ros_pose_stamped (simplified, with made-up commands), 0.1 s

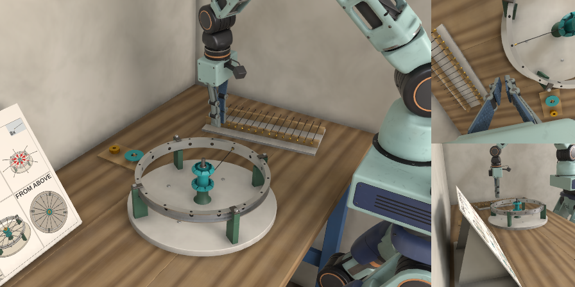R 515 -51 130, 0 -9 -100, 6 99 -9, 12. Base. Camera -59 972 752, 42 -75 -51, -86 -51 3
pose: {position: {x: 0.5154, y: -0.0507, z: 0.1295}, orientation: {x: 0.031, y: 0.998, z: -0.046, w: 0.003}}
gripper: {position: 0.0120}
base: {forward: 0.0000, left: 0.0000, turn_left: 0.000}

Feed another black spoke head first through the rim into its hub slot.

pose: {position: {x: 0.5329, y: -0.0771, z: 0.1282}, orientation: {x: -0.160, y: 0.986, z: -0.036, w: -0.004}}
